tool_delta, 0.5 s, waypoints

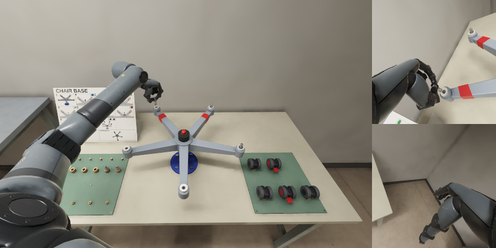R 707 345 105, 1 100 -1, 85 0 53, 96, tips 17 -13 122, 29 106 123, 6 107 125, -18 107 121. L -152 470 680, 4 100 6, -55 7 -83, 0, tips 18 -33 108, 25 -54 109, 6 -45 66, -13 -41 59. Base. Head 23 43. Camera 716, 0 68 73, 100 0 0

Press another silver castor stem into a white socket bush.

R500500500 L503501518499499500501t501497499i500503498m500500500r500499499 B500500500
